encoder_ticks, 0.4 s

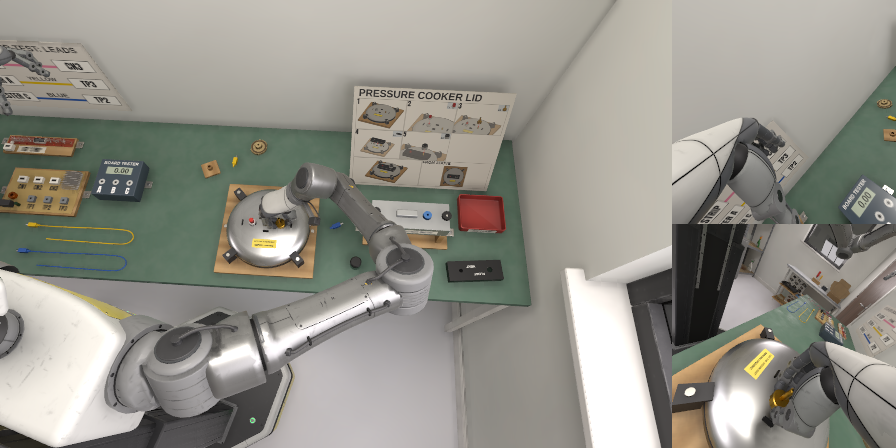R joints 58 60 -82 94 -61 53 95, 489 -165 66, 0 0 -100, -37 93 0, 19, tips 16 32 134, 26 68 135, 6 66 135, -11 47 60. L joints 12 80 13 134 73 -88 45, 506 436 358, 0 0 -100, -100 0 0, 104, tips 9 10 133, 25 -112 135, 7 -113 135, -11 -113 131. Torso joints 761. Base. Camera 149 -454 1084, 35 13 -93, 33 -95 -1
2711,2731,1111,3123,1352,2656,3128,19,16,32,134,26,68,135,6,66,135,-11,47,60,2180,2962,2191,3576,2877,1051,2556,104,9,10,133,25,-112,135,7,-113,135,-11,-113,131,761,0,0,2048

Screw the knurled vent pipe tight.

2715,2735,1112,3128,1354,2662,3127,21,15,31,134,26,69,135,7,67,135,-11,47,60,2179,2962,2192,3577,2877,1051,2556,104,9,10,133,25,-112,135,7,-113,135,-11,-113,131,761,0,0,2048
